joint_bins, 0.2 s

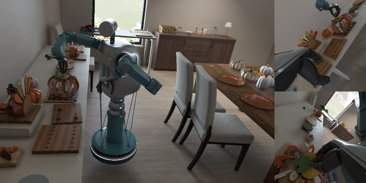R joints 117 8 -110 79 121 -112 -164, 451 -110 216, 0 0 -100, -65 -76 0, 19, tips 16 28 125, 24 62 126, 6 62 125. L joints 144 114 -99 119 107 -92 -22, 319 456 282, 0 0 -100, -82 57 0, 52, tips 15 -13 124, 24 -80 126, 7 -80 126. Torso joints 264. Base. Camera 829 1598 907, -49 -76 -43, -86 50 11

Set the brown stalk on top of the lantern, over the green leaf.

127 127 128 128 127 127 126 12 128 128 128 128 128 128 128 128 128 128 128 128 128 128 128 128 140 128 128 128 128 128 128 128 128 128 128 128 128 128
